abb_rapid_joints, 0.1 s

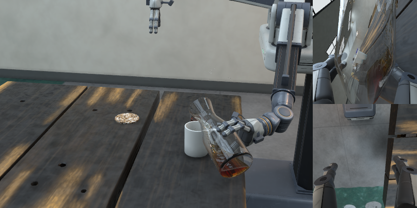R joints -21 103 238 0 -103 -69, 650 61 1049, 0 0 -100, 0 100 0, 126, tips 0 -75 146, 12 74 147, -12 74 147. L joints 82 71 238 106 -41 -96, 314 953 913, 73 68 -8, 16 -28 -94, 87, tips 0 52 145, 12 -51 146, -12 -53 146. Torso joints 639. Camera 313 2033 1466, 15 -91 -38, -99 -17 0
T_ROB_R: MoveAbsJ [-21.0,102.8,238.1,0.0,-102.9,-69.1], vmax, fine, tool0;
T_ROB_R: g_MoveTo 126.1;
T_ROB_R: Set_thumb [0.0,-74.9,145.6];
T_ROB_R: Set_index [11.5,73.6,146.7];
T_ROB_R: Set_middle [-11.5,73.6,146.7];
T_ROB_L: MoveAbsJ [82.2,70.9,238.2,105.9,-41.1,-95.7], vmax, fine, tool0;
T_ROB_L: g_MoveTo 86.5;
T_ROB_L: Set_thumb [0.0,51.9,144.9];
T_ROB_L: Set_index [11.5,-50.5,146.4];
T_ROB_L: Set_middle [-11.5,-52.9,146.1];
Set_torso [638.9];

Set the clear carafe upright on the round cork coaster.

T_ROB_L: MoveAbsJ [82.0,71.6,235.3,102.8,-40.7,-87.3], vmax, fine, tool0;
T_ROB_L: g_MoveTo 71.7;
T_ROB_L: Set_thumb [0.0,22.8,142.0];
T_ROB_L: Set_index [11.5,-30.5,145.5];
T_ROB_L: Set_middle [-11.5,-28.8,145.2];
